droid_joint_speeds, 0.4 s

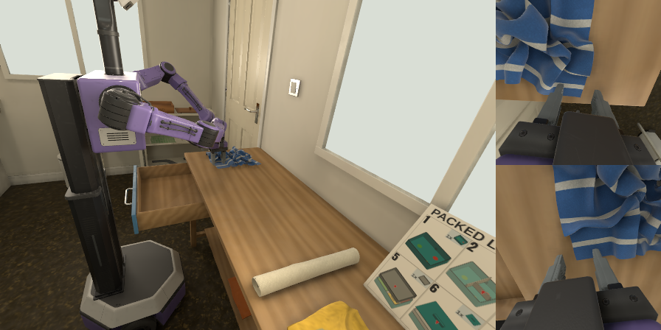R joints 69 -3 89 64 -81 -97 4, 492 95 816, 3 0 -100, 100 8 3, 49. L joints 115 46 29 101 -64 -52 -45, 486 309 816, 3 0 -100, -99 16 -3, 50. Torso joints 771. Base. Camera 138 -1013 1357, 40 81 -43, 91 -40 9

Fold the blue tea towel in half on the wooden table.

[-0.07, -0.10, 0.01, -0.26, -0.07, 0.11, -0.20, 0.48, -0.19, -0.10, 0.07, -0.19, 0.05, 0.05, -0.09, 0.47, 0.000, 0.000, 0.000, 0.000]
